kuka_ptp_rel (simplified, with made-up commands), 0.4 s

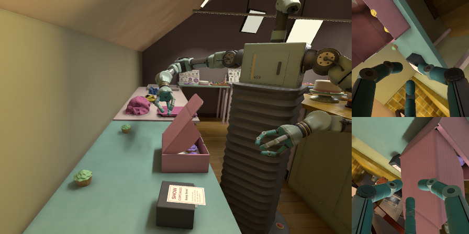R joints 3 83 -20 111 -71 40 19, 448 -350 223, 49 64 -59, -82 56 -8, 31, tips 0 -24 147, 20 12 147, -21 12 146. L joints 15 57 -58 139 16 -44 47, 377 108 155, 62 -62 -48, -25 41 -87, 31, tips 0 23 146, 21 -12 146, -20 -12 146. Torso joints 464. Base. Camera 1111 281 480, -72 -62 -30, -66 75 4

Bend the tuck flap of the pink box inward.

R: PTP_REL {A1 -0.57, A2 0.21, A3 0.30, A4 -0.17, A5 0.85, A6 -0.18, A7 -0.78}
R: GRIP(31.4)
L: PTP_REL {A1 0.00, A2 -0.22, A3 -0.06, A4 0.23, A5 0.04, A6 -0.55, A7 0.06}
L: GRIP(31.6)
SET_base({forward -1.5, left -3.1, turn_left 0.78})
